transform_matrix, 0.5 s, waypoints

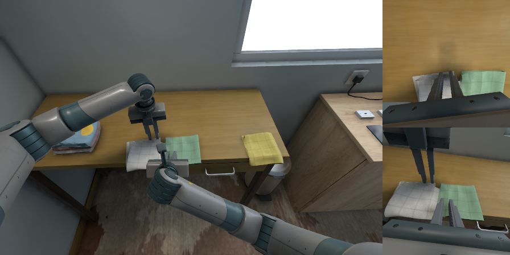R 539 54 864, 77 -1 -63, -2 -100 -2, 15. L 635 132 866, 4 0 -100, 13 -99 0, 19. Base. Head -3 49. Camera 133 -3 1489, 66 -3 -75, -5 -100 0
right matrix: 0.634 -0.024 0.773 0.539 -0.030 -1.000 -0.007 0.054 0.773 -0.019 -0.634 0.864; gripper: 0.015
left matrix: 0.990 0.133 0.036 0.635 0.133 -0.991 0.001 0.132 0.035 0.004 -0.999 0.866; gripper: 0.019
base: 0.000 0.000 0.000
head: -0.050 0.851

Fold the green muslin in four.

right matrix: 0.633 -0.024 0.773 0.538 -0.030 -1.000 -0.006 0.055 0.773 -0.019 -0.634 0.858; gripper: 0.012
left matrix: 0.990 0.133 0.038 0.646 0.133 -0.991 0.001 0.131 0.038 0.004 -0.999 0.853
